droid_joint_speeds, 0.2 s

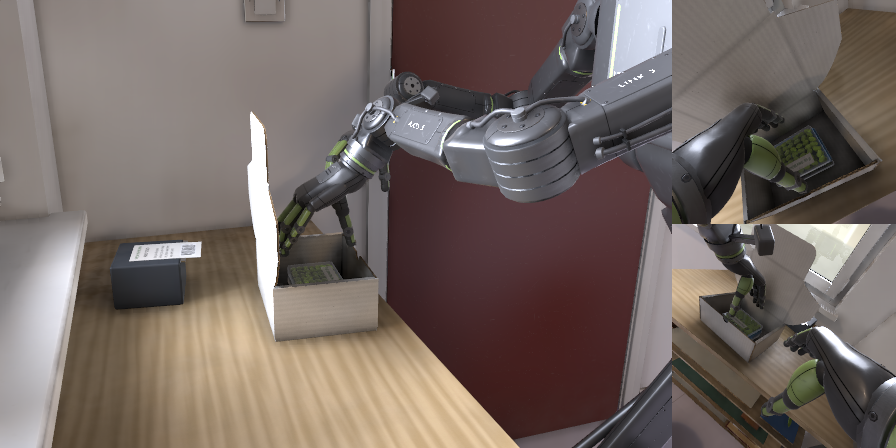R joints 2 51 1 108 79 -58 -14, 453 -296 150, 9 33 -94, 87 44 23, 96, tips 15 -8 124, 21 103 125, 4 102 125, -13 103 122, -27 101 104. L joints 64 1 -81 74 27 -78 83, 553 -89 109, 2 -10 -100, -99 -12 -1, 96, tips 15 9 124, 21 -102 125, 4 -102 126, -12 -103 121, -28 -102 104. Torso joints 445. Base. Camera 614 893 458, -9 -95 -31, -100 9 -1

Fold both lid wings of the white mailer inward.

[0.01, 0.01, 0.01, 0.01, 0.00, -0.01, 0.01, 0.00, 0.000, 0.000, 0.000, 0.000, 0.000, 0.000, 0.000, 0.000, 0.000, 0.000, 0.000, 0.000, 0.000, 0.000, 0.000, 0.27, 0.29, -0.07, 0.93, -0.09, -0.48, 0.18, 0.00, 0.000, 0.000, 0.000, 0.000, 0.000, 0.000, 0.000, 0.000, 0.000, 0.000, 0.000, 0.000, 0.000, 0.000, 0.000, -0.006, 0.000, 0.000, 0.00]
